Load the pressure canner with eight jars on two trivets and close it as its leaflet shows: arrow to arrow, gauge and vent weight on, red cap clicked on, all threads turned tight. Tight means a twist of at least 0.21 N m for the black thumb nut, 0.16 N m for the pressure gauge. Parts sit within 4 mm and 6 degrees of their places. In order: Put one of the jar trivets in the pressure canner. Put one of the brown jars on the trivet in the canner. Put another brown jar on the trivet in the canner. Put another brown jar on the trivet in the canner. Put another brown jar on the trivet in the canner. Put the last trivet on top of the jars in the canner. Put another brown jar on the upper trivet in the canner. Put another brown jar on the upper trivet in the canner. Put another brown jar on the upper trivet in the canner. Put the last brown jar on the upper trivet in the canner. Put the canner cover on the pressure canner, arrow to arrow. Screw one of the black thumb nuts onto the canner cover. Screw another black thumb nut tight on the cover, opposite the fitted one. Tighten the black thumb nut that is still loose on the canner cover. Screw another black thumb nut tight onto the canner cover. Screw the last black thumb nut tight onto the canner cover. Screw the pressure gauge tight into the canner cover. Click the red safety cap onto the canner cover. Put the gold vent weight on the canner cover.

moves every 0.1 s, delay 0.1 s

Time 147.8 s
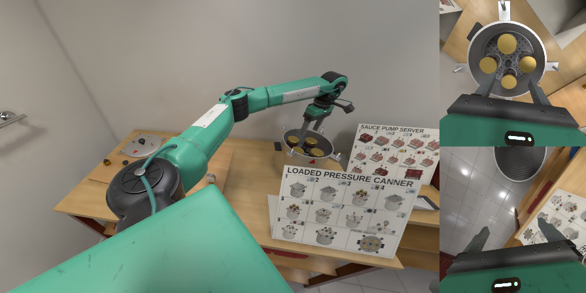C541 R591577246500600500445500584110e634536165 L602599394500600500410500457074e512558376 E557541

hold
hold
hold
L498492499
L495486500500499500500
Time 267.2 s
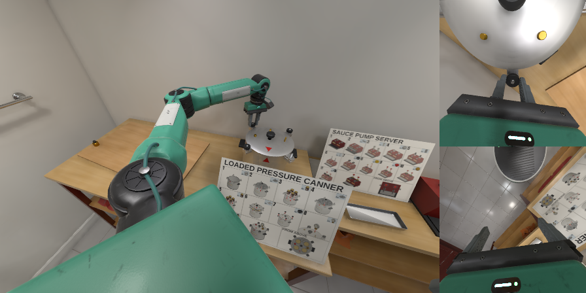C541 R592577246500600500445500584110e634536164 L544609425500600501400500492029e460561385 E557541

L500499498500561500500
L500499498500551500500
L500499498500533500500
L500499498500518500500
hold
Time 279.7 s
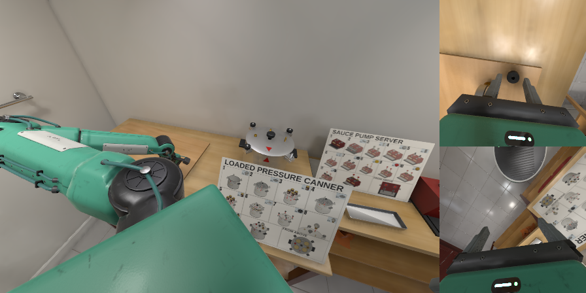C541 R592577247500600500445500584110e634536165 L441654366500600500459500409048e376552320 E557541

L499508499e500505502
L499503499
hold
hold
L500499499500500500460
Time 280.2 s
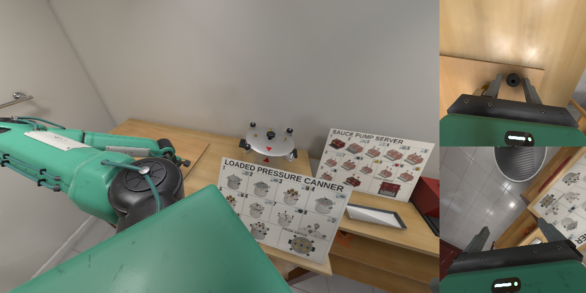C541 R592577247500600500445500584110e634536165 L441657366500600500459500409048e376554320 E557541

L500499499500500500460
L500499499500500500460
L500499499501500500471
hold
hold
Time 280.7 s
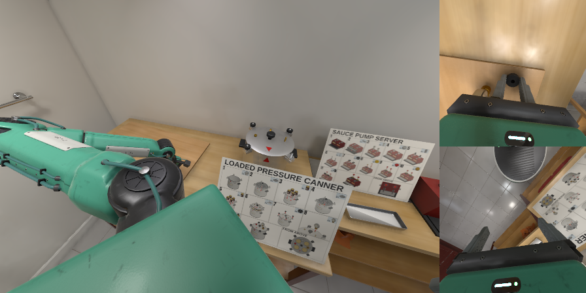C541 R592577247500600500445500584110e634536165 L441657366500600500459500409028e376554320 E557541

hold
hold
L500494499
L500486499
L500473498
L500462498e495490484
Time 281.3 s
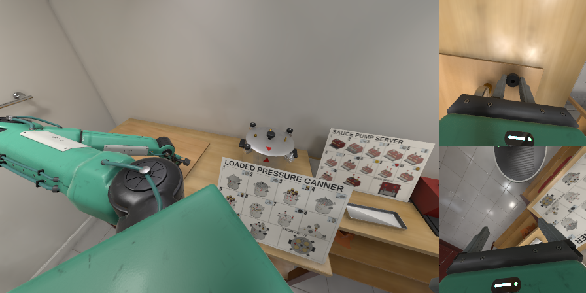C541 R592577247500600500445500584110e634536165 L442651366500600501459500409028e375551318 E557541

L503453499e496491484
L509448501499498500500e498494491
L519451504499490500500
L529456507500481500500
L538463509500475500500
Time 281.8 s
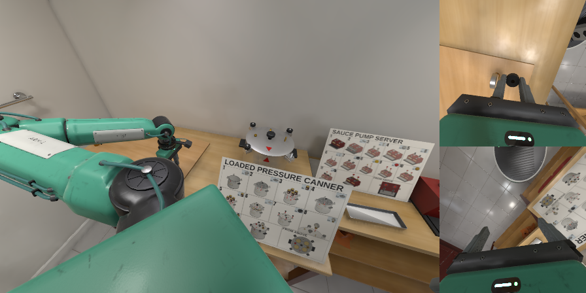C541 R592577247500600500445500584110e635536165 L449626368500600500472500404028e375548317 E557541

L544468509500472500500e517508544
L547472510500470500500e521510549
L547472511500470500500e526509551
L547473510500471500500e530509551
L547473509500471500500
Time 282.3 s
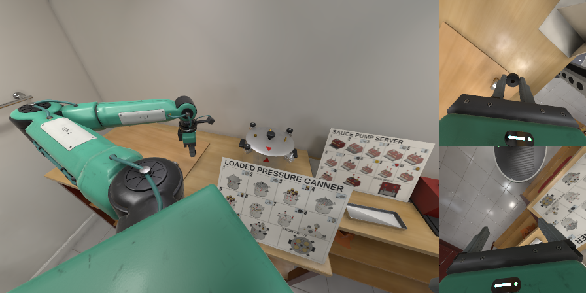C541 R592577247500600500445500584110e634536165 L476610375500600500530500405028e387553341 E557541

L548475508500470500500
L550477506500470500500
L551480503500470500500
L552482501501470500500
L553484498501470500500
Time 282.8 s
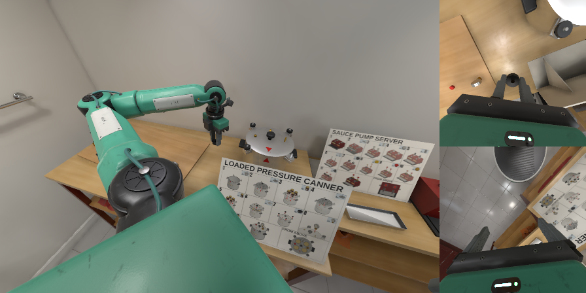C541 R592577246500600500445500584110e634536165 L500600378499600500572500430028e409555365 E557541

L554487495500470500500
L554491493500471499500
L553493491500471499500
L553496489500470500500
L553498487500470500500
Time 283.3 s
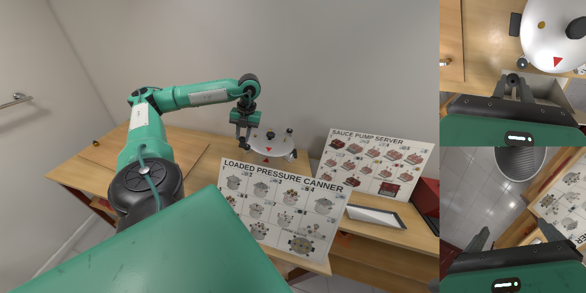C541 R592577246500600500445500584110e634536165 L529596375500600499598500478028e438559381 E557541

L553500485501470500500e558500515
L553500484501470500500
L553500485501470500500
L553500485500471499500
L553500485500470499500
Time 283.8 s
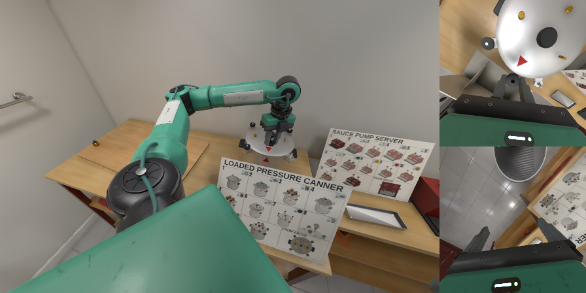C541 R592577246500600500445500584110e634536165 L557596368499600500595501532028e468559386 E557541

L552501485500471499500
L545505487500474500500
L537510489500477500500
L521512494501483499500
L507512497501489499500
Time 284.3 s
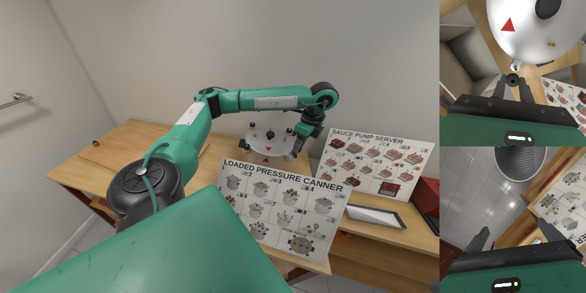C541 R591577246500600500445500584110e633536165 L579600362499600500572500569028e490560384 E557541

L499507499
hold
hold
hold
L497500503
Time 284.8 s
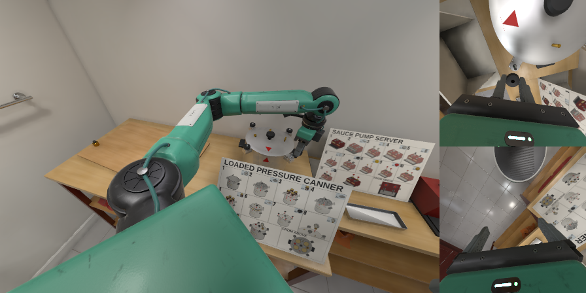C541 R592577246500600500445500584110e634536165 L579602362500600500569500572028e490561384 E557541

L494502507
L492504509
L492505508
L495506504
L498506501
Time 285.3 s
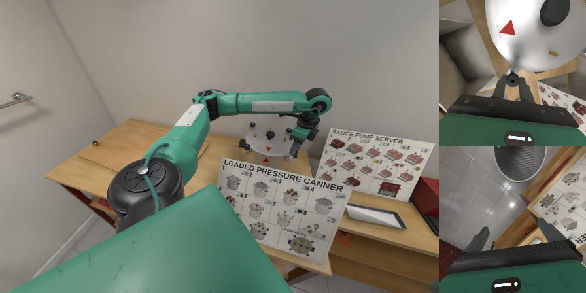C541 R592577246500600500445500584110e634536165 L576604366500600500569500572028e486562384 E557541

hold
L500500499
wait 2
L499503499
L499507499
L499508499
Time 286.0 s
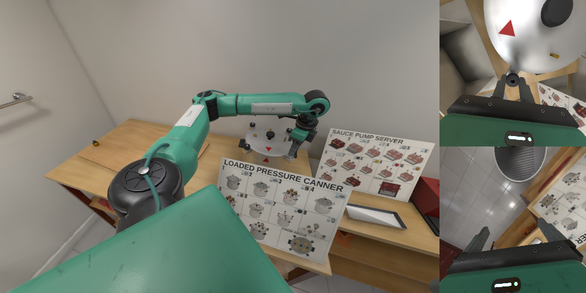C541 R592577246500600500445500584110e634536165 L576607366500600500569500572028e486564384 E557541

L500507499500502500500
L499504499500514500500
L500501499500529500500
L500501499500543500500e502496500
L500501499500551499500
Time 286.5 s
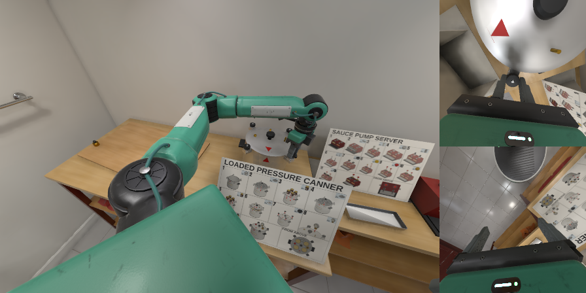C541 R592577246500600500445500584110e634536165 L576609366500600500587500550028e486564385 E557541

L500501499500555500500
L500501499500557500500
L499501499500557499500
L499501499500556499500
L499501499500556500500
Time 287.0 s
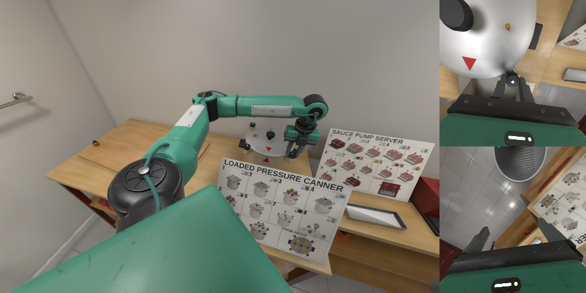C541 R592577246500600500445500584110e634536165 L576609366500600501583501445028e486563385 E557541

L499501499499556500500
L499501499499556500500e501498500
L499501499500557499500
L499501499500557499500
L499501499500557500500
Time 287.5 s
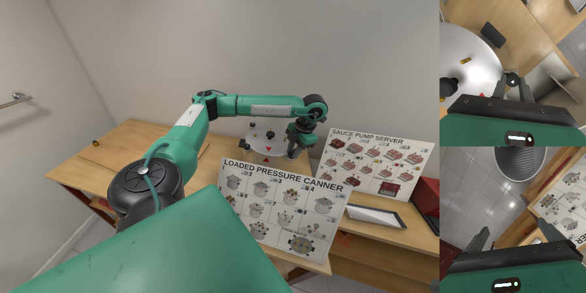C541 R592577246500600500445500584110e634535165 L576609366500600501496501400028e485562385 E557541

L499501499500556500500
L499501499500556500500
L499501499500557500500e501497500
L499501500500556500500
L499501500500556500500
